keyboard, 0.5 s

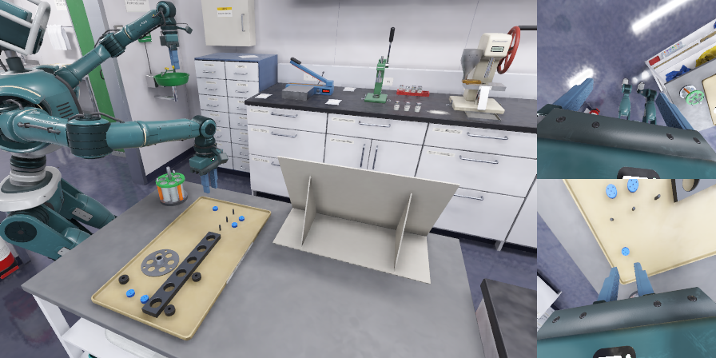R -201 499 842, -1 100 0, -51 0 -86, 27. L -415 188 1381, 0 100 0, 38 0 -92, 110. Base. Camera 592, -1 49 87, 100 2 0

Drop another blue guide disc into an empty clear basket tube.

R> d7 f35 s4 q2
